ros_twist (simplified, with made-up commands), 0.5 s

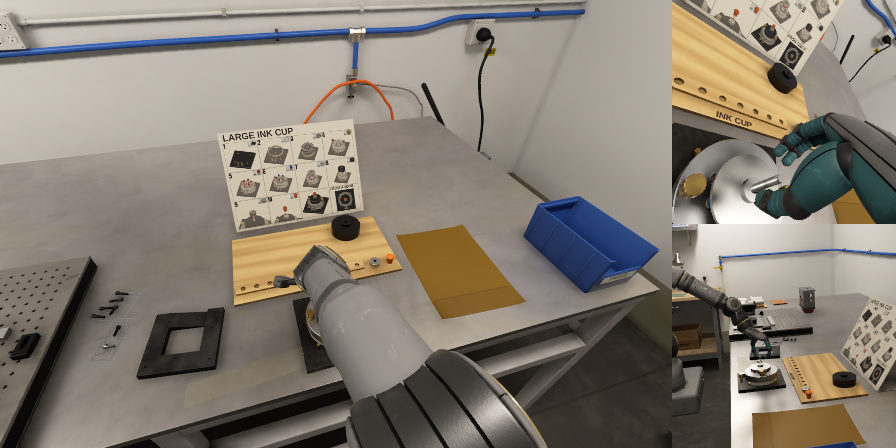R 420 27 116, 0 0 -100, 83 -56 0, 36, tips 12 15 104, 20 64 105, 6 63 105. Base. Camera 21 136 660, 73 -21 -65, -27 -96 0

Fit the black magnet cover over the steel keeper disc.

twist: {linear: {x: 0.198, y: -0.084, z: 0.067}, angular: {x: 0.00, y: 0.00, z: 0.17}}
gripper: {position: 0.037}
thumb: {thumb_x: 0.000, thumb_y: 0.000, thumb_z: 0.000}
index: {index_x: 0.000, index_y: 0.000, index_z: 0.000}
middle: {middle_x: 0.000, middle_y: 0.000, middle_z: 0.000}
cmd_vel: {linear: {x: 0.000, y: 0.000}, angular: {z: 0.000}}
